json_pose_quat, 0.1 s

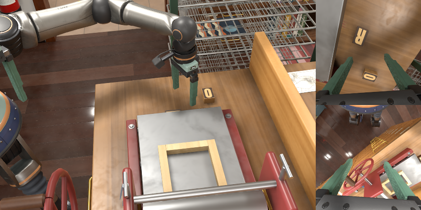R 342 58 347, 0 0 -100, 0 100 0, 80. L 420 538 67, 0 0 -100, -94 33 0, 80. Camera 888 -105 810, -48 53 -70, 77 63 -5
{"right": {"position": [0.342, 0.058, 0.347], "rotation": [0.000, 0.000, 1.000, 0.001], "gripper": 0.080}, "left": {"position": [0.420, 0.538, 0.067], "rotation": [0.001, -0.578, 0.816, 0.002], "gripper": 0.080}}

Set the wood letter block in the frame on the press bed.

{"right": {"position": [0.343, 0.058, 0.347]}, "left": {"position": [0.418, 0.530, 0.067], "rotation": [0.000, -0.646, 0.764, 0.002]}}
